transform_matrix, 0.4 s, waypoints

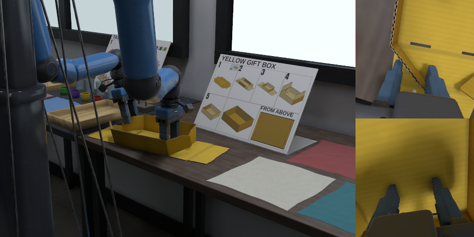R 443 -54 15, 0 0 -100, 100 6 0, 51. L 470 144 49, 3 -25 -97, -100 -8 -1, 36. Base. Camera -772 -972 553, 77 56 -29, 59 -81 1
right matrix: -0.060 0.998 -0.001 0.443 0.998 0.060 -0.002 -0.054 -0.002 -0.001 -1.000 0.015; gripper: 0.051
left matrix: 0.072 -0.997 0.029 0.470 -0.966 -0.077 -0.248 0.144 0.250 -0.011 -0.968 0.049; gripper: 0.036
base: 0.000 0.000 0.000

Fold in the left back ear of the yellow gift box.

right matrix: -0.051 0.999 -0.001 0.445 0.999 0.051 0.009 -0.055 0.009 -0.001 -1.000 0.015
left matrix: 0.078 -0.996 0.032 0.472 -0.966 -0.083 -0.247 0.144 0.248 -0.011 -0.969 0.049; gripper: 0.033
base: 0.000 0.000 -0.001
